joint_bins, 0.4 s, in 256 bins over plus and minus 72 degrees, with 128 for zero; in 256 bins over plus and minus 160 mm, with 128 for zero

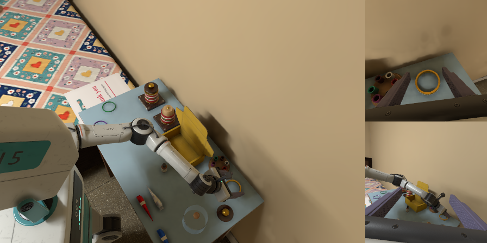R joints 23 26 25 129 -75 88 -21, 394 -165 1127, 36 93 -7, 93 -36 0, 128. L joints 73 14 -87 67 -152 68 80, 719 115 808, 72 17 -68, 23 -97 0, 86. Torso joints 293. Base. Camera 346 -260 1871, 16 56 -81, 98 -18 7

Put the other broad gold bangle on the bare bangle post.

128 128 128 128 128 128 128 255 127 128 128 127 127 127 128 171 128 128 128 128
